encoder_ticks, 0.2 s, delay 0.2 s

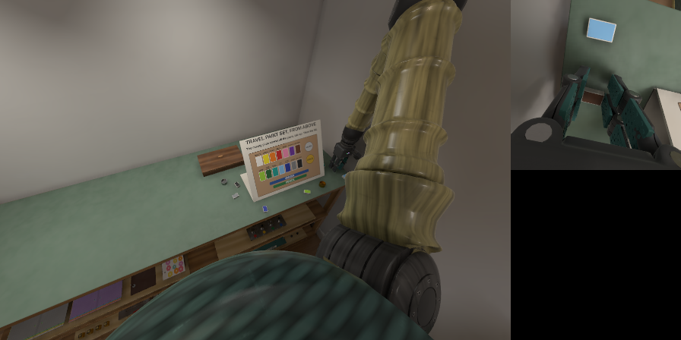R joints 140 43 -42 101 7 -23 129, 426 -788 27, -1 1 -100, 21 98 1, 29. Torso joints 660. Base. Head -33 48. Camera 116 -45 727, 56 -37 -74, -55 -83 0
3636,2537,1569,3200,2130,1782,3511,29,660,0,0,2048,1667,2590

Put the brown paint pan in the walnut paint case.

3642,2522,1566,3197,2136,1765,3515,21,660,0,0,2048,1668,2590
